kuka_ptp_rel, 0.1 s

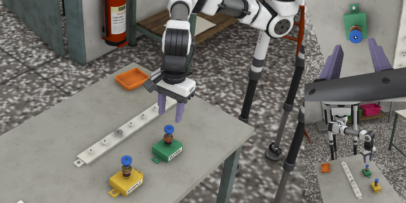R joints 13 112 -93 70 -69 93 29, 800 242 149, 1 1 -100, 47 -88 0, 44. Torso joints 522. Base. Camera 1287 1010 909, -38 -68 -62, -89 46 4

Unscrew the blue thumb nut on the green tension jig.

PTP_REL {A1 0.39, A2 -0.76, A3 -0.46, A4 1.08, A5 -0.52, A6 -1.03, A7 0.54}
